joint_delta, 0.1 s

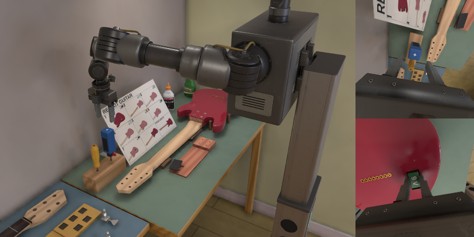R joints 65 68 -106 86 -49 -7 18, 391 -553 86, 1 0 -100, -100 1 -1, 25. L joints 98 15 -119 67 -68 17 52, 635 209 286, 0 0 -100, -100 2 0, 60. Torso joints 939. Base. Camera -228 1084 951, 45 -75 -49, -86 -51 -1

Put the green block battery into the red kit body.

R499500500500500500500475 B500500500
